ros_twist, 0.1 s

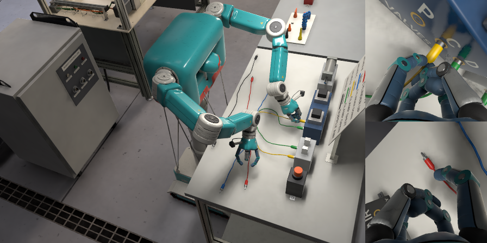R 418 -310 101, 12 -54 -84, -16 82 -55, 0, tips 0 16 98, 23 0 123, 0 -16 74, -23 0 123. L 549 42 64, 54 1 -84, 84 3 54, 0, tips 0 -16 97, 7 0 123, 0 15 74, -6 0 122. Base. Camera 754 -1122 1437, -41 52 -75, 88 45 -16

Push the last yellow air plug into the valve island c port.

right_twist: {linear: {x: 0.000, y: 0.000, z: 0.000}, angular: {x: 0.00, y: 0.00, z: 0.00}}
right_gripper: {position: 0.000}
right_thumb: {thumb_x: 0.000, thumb_y: 0.000, thumb_z: 0.000}
right_index: {index_x: 0.000, index_y: 0.000, index_z: 0.000}
right_middle: {middle_x: 0.000, middle_y: 0.000, middle_z: 0.000}
right_ring: {ring_x: 0.000, ring_y: 0.000, ring_z: 0.000}
left_twist: {linear: {x: -0.026, y: 0.002, z: -0.004}, angular: {x: 0.00, y: 0.00, z: 0.00}}
left_gripper: {position: 0.000}
left_thumb: {thumb_x: 0.000, thumb_y: 0.000, thumb_z: 0.000}
left_index: {index_x: -0.036, index_y: 0.000, index_z: -0.024}
left_middle: {middle_x: 0.000, middle_y: 0.000, middle_z: 0.000}
left_ring: {ring_x: 0.021, ring_y: 0.000, ring_z: -0.013}
cmd_vel: {linear: {x: 0.000, y: 0.000}, angular: {z: 0.00}}
